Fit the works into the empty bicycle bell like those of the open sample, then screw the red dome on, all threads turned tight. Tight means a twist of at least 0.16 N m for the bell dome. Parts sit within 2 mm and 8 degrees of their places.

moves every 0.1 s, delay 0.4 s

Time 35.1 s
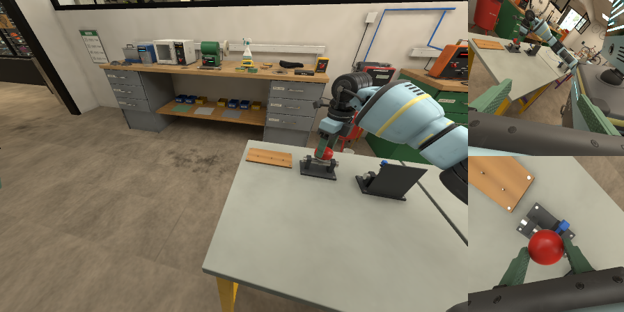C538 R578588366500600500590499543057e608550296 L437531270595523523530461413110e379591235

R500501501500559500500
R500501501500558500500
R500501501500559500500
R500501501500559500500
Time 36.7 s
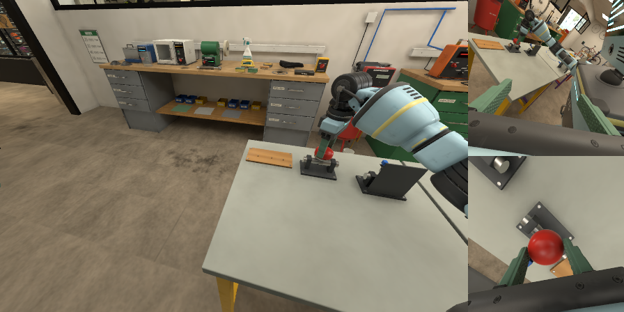C538 R578588366501600500428500431057e607553297 L437531270595523523530461413110e379591235

R500499500501487500500e503492500
R499499500501464500500e507481497
R500498499500448500500e506479497
R501499499500443500500
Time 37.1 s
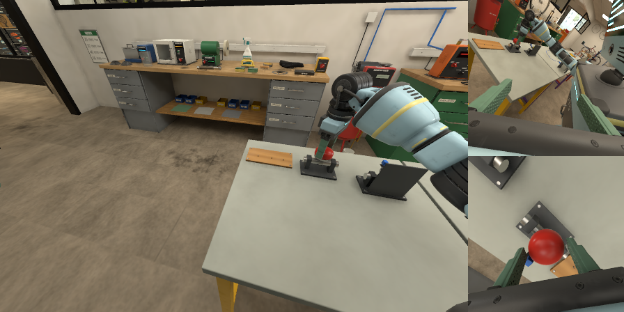C538 R578588366500600500427500431068e607553297 L437531270595523523530461413110e379591235

R500499500501443500500
R500501500501442500500
R500500500500442500500
R500500500500443500500
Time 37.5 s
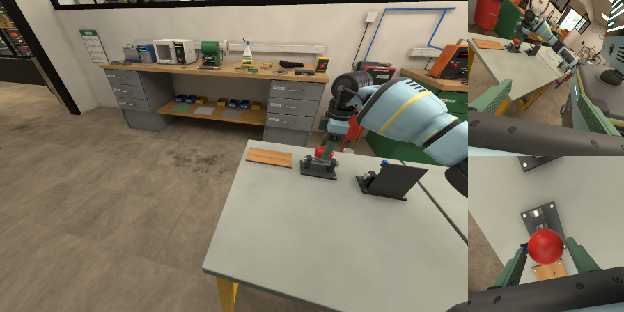C538 R578588366500600500485500401068e609547296 L437531270595523523530461413110e379591235

R499500500501443500500
R500500500501443500500
R500500500501443500500
R500500500501442500500
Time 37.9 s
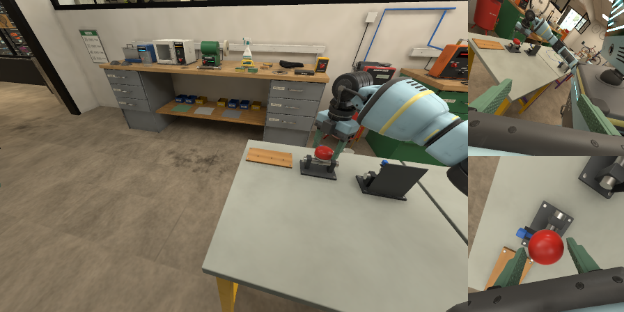C538 R578588366500600500565500424068e609547296 L437531270595523523530461413110e379591235

R500500500500443500500
R500500500500442500500
R500500500501443500500e501495500
R500500500501442500500
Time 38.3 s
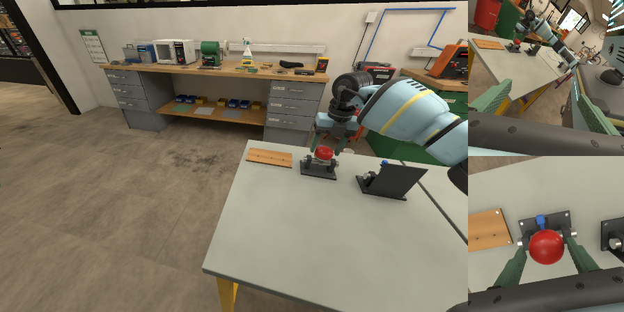C538 R578588366500600501600500499068e609547296 L437531270595523523530461413110e379591235

R500499500501443500500
R500500500500442500500
R500500501500442500500
R500500501501443500500
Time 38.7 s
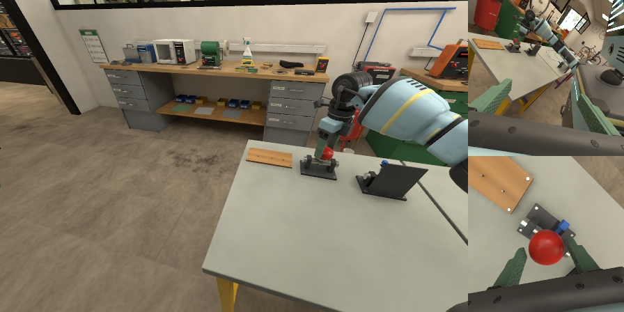C538 R578588366500600500566500575068e609545296 L437531270595523523530461413110e379591235

R500501500501443500500
R500501499501442500500
R500501500500442500500
R500501500500454500482
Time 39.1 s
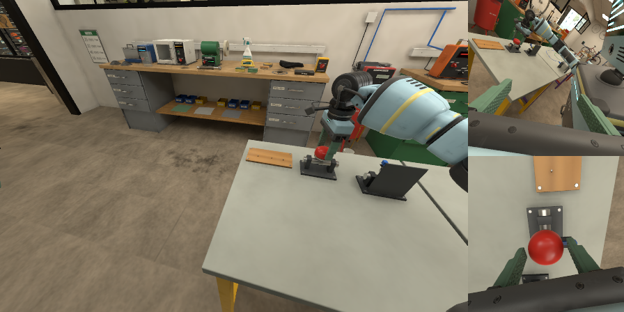C538 R578588366500600500487500599068e609545296 L437531270595523523530461413110e379591235

R500500500500476500500
R500500500500493500500
hold
R500500501500511500500
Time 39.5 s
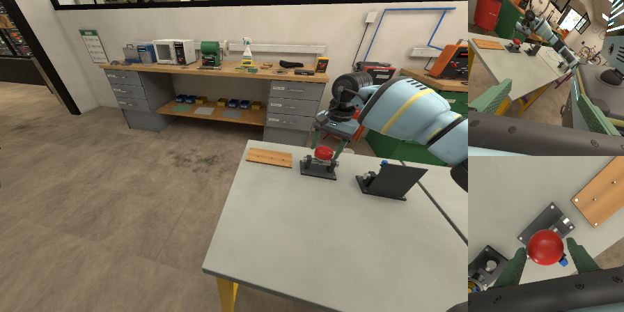C538 R578588366500600500420500560061e609545296 L437531270595523523530461413110e379591235

R500500501500533500492
R500500501500551500500
R500500501500557500500e501498499
R500500500500558500500
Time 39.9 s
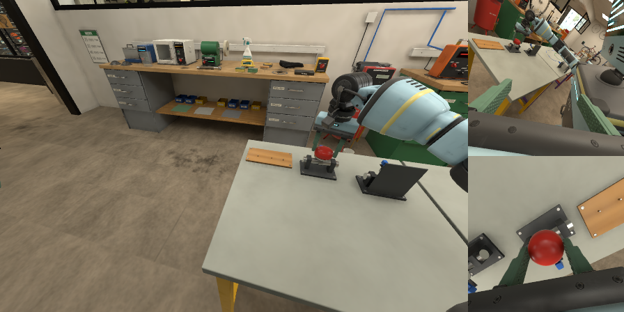C538 R578588366500600500420500560057e609546296 L437531270595523523530461413110e379591235

R500500500499558500500
R500500500499558500500
R500500500499558500500
R500500500499558500500
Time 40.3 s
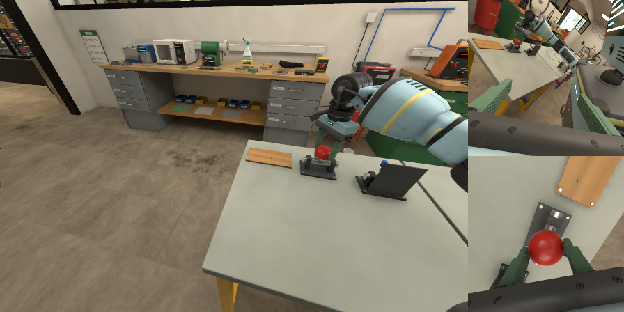C538 R578589366500600501486499599057e609545296 L437531270595523523530461413110e379591235

R500500500499558500500
R499500500499558501500
R499500500499558501500
R500500500499558501500
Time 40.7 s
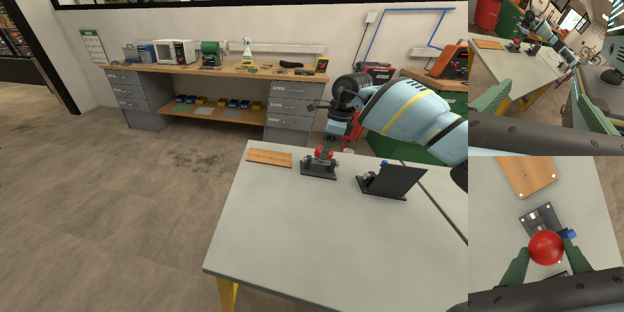C538 R578589366500600501566499576057e609546296 L437531270595523523530461413110e379591235

R500500500499557501500e500498500
R499499500499558501500
R499499500500558501500
R499499500500557501500
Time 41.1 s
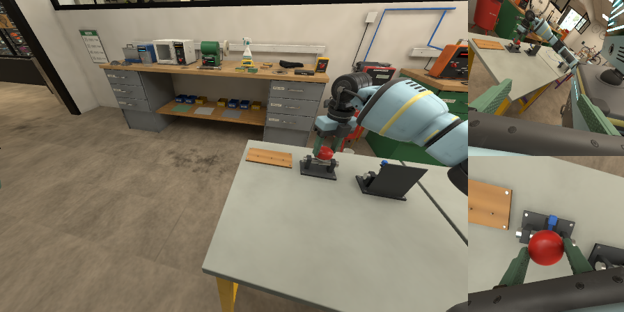C538 R578589366501600501600499500057e609547296 L437531270595523523530461413110e379591235

R499499500500557501500
R499499500500558501500
R499499500500558500500
R499499500500557500500
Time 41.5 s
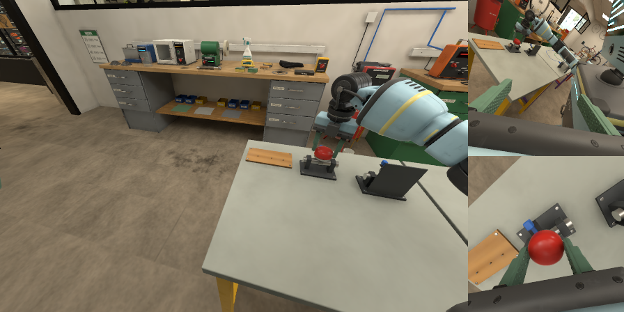C538 R578589366501600500566500425057e609547296 L437531270595523523530461413110e379591235

R499499500500558500500
R499499501500557501500
R499499501500549501500
R499499501500527501500
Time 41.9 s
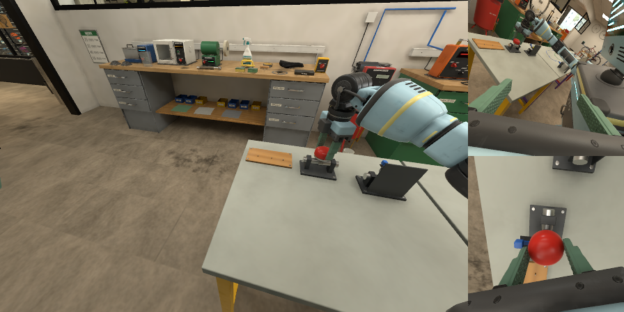C538 R578589366501600500486501401057e609548296 L437531270595523523530461413110e379591235

hold
hold
R499499501500500500511
hold
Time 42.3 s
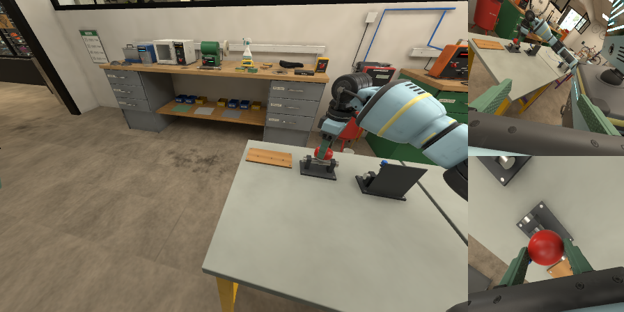C538 R578589366500600501428501430057e608549296 L437531270595523523530461413110e379591235

hold
hold
R501500499500498501500
R501500499500481500500
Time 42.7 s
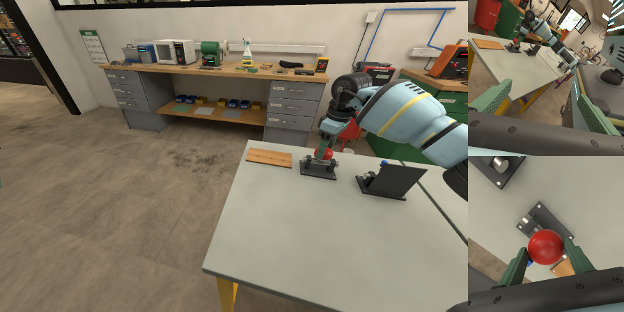C538 R578588367501600501427501431068e608549296 L437531270595523523530461413110e379591235

R501499500500458500500
R500499500500445500500e501494499
R500499500500443500500
R500499500501443500500
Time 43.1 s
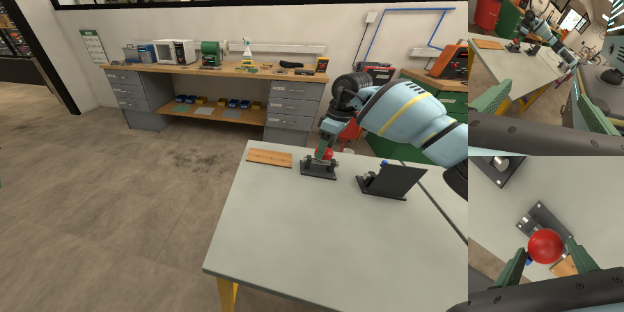C538 R578588366500600501436501424068e609549296 L437531270595523523530461413110e379591235

R499500500501442500500
R500500500501442500500
R500500500501443500500
R500500500501442500500
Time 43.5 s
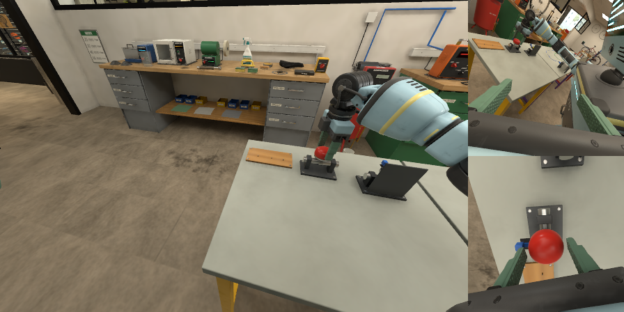C538 R578588366500600500513500401068e609547296 L437531270595523523530461413110e379591235

R500500500501442500500
R500500500500443500500
R500500500500443499500
R500500500501443500500
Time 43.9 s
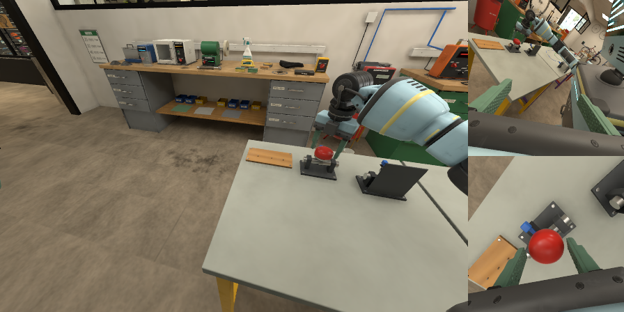C538 R578588366500600501584501445068e609547296 L437531270595523523530461413110e379591235

R500500500501443500500
R500500500501443500500
R500500500501442500500e501496500
R500500500500442500500
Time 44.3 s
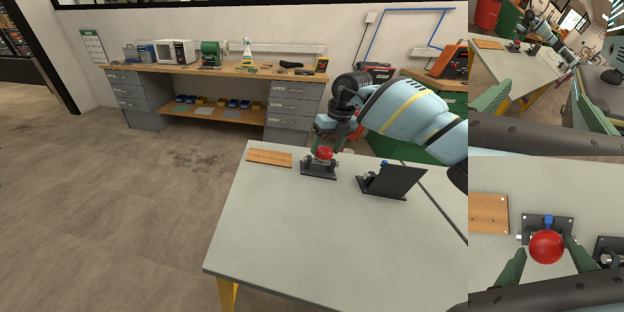C538 R578588366500600500596500527068e609546296 L437531270595523523530461413110e379591235

R500500500500443500500
R500500500501443500500
R500500500501443500500
R500501500500442500500
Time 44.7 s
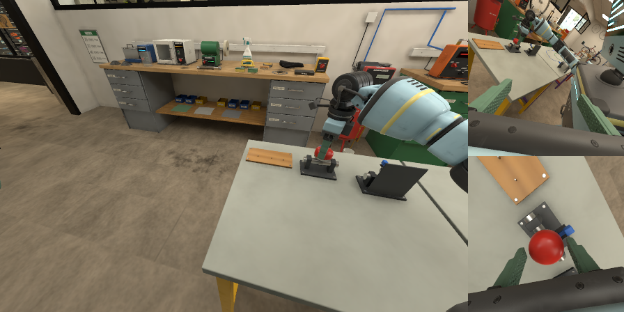C538 R578588366500600500543500590068e609545296 L437531270595523523530461413110e379591235

R500501501500442500500
R500501501501443500482
R500501500501459500500
R500500500500482500500
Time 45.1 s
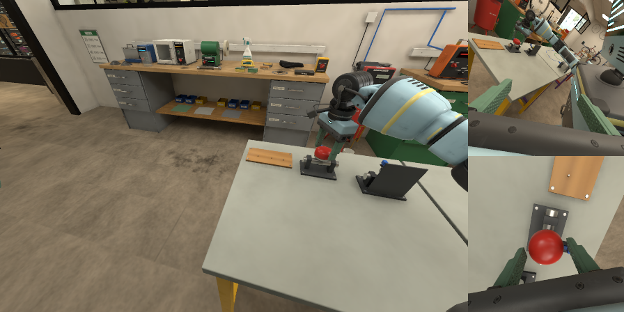C538 R578588366500600500460500592068e609545296 L437531270595523523530461413110e379591235

hold
R499500500500501500500
R499500500500517500492
R499500500500540500500
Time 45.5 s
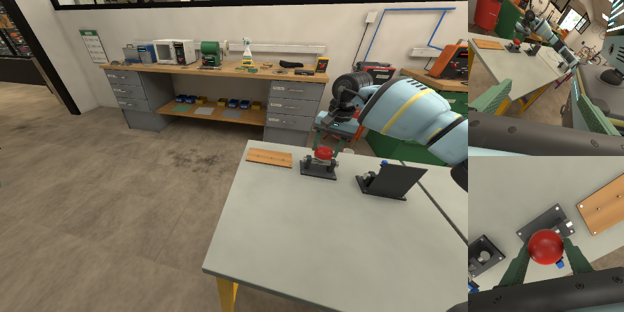C538 R578588366500600500416500555057e609545296 L437531270595523523530461413110e379591235

R499500500499554500500e499498501
R499500500499557500500
R499500500499557500500
R499500500499558500500
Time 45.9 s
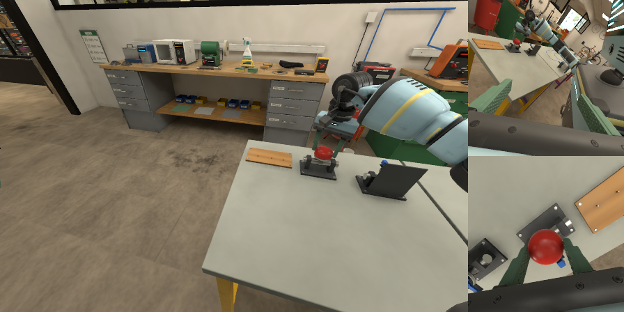C538 R578588366500600501435500576057e609546296 L437531270595523523530461413110e379591235

R499500500499558500500
R499500500499558500500
R499500500499558501500
R499500501499558501500
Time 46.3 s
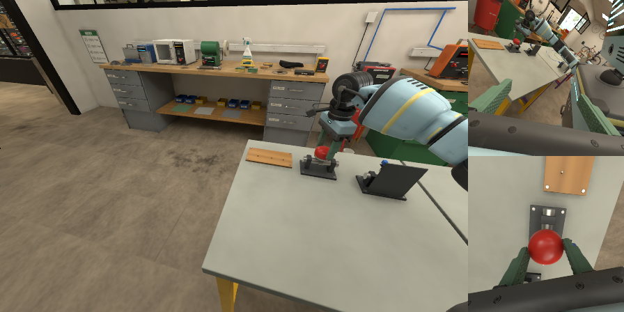C538 R578588366500600501514499599057e609545296 L437531270595523523530461413110e379591235

R499500501499558501500
R499500501499558501500
R499500501500558501500e500497501
R499500501500558501500
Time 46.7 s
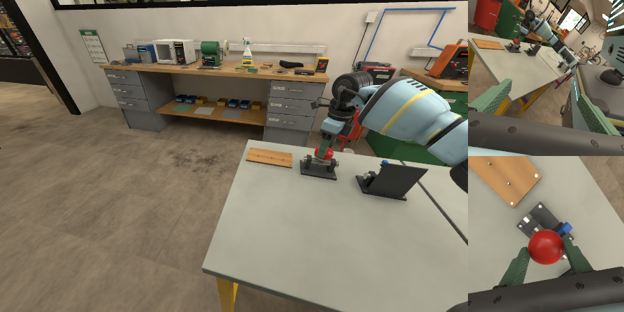C538 R578588366501600501584499555057e609546296 L437531270595523523530461413110e379591235

R500500501500558501500
R500500501500558501500
R500500501500558501500
R500500501500558501500
